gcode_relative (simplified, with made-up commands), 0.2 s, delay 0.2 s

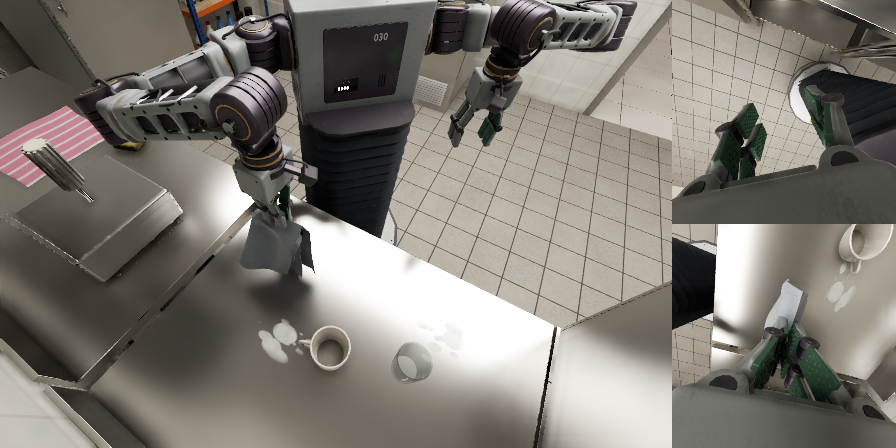R 492 -285 244, 0 0 -100, 72 -69 0, 4. L 370 189 250, 1 0 -100, -18 -98 0, 62. Camera 847 -264 705, -55 15 -82, 24 97 2

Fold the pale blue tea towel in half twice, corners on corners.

T1 G91 G1 X0.7 Y1.0 Z3.6 A-2.7 B2.5 C0.0 S0.0
